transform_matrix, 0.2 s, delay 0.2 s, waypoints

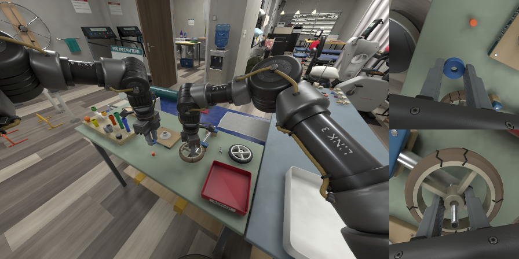R 557 -13 82, 0 -1 -100, -98 -20 0, 29. L 558 158 156, -1 0 -100, 94 -35 0, 28. Base. Head -3 39. Camera 136 -5 552, 77 -4 -63, -5 -100 0
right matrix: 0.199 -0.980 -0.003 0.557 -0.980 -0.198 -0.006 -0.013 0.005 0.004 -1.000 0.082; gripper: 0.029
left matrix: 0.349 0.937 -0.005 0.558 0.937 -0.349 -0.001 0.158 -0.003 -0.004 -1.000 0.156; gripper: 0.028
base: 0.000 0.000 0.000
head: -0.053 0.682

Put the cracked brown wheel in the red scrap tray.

right matrix: 0.186 -0.982 -0.001 0.558 -0.982 -0.186 -0.001 -0.013 0.001 0.001 -1.000 0.131; gripper: 0.000
left matrix: 0.350 0.937 -0.005 0.558 0.937 -0.350 -0.001 0.157 -0.002 -0.004 -1.000 0.156; gripper: 0.000
base: 0.000 0.000 -0.001
